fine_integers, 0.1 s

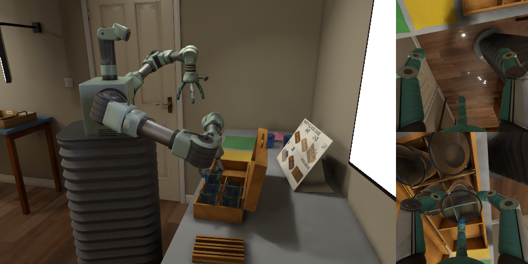R 443 -105 138, 0 0 -100, -42 91 0, 67, tips 0 -43 146, 36 19 146, -36 19 146. L 397 312 406, 0 0 -100, 0 -100 0, 142, tips 0 82 147, 71 -41 147, -71 -41 147. Base. Camera 243 -1177 670, 12 95 -29, 99 -13 -1
44340,-10548,13784,-6766,30658,-51,6719,0,-4294,14621,3619,1946,14611,-3595,1921,14592,39658,31238,40584,31414,4,-24,14210,0,8201,14657,7109,-4105,14653,-7108,-4104,14653,0,0,0

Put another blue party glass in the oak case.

44325,-10516,11863,-6775,30647,-52,5218,0,-2292,14085,1541,427,13912,-1570,350,13890,39645,31226,40592,31414,4,-24,14210,0,8201,14657,7109,-4105,14653,-7108,-4104,14653,0,1,-4
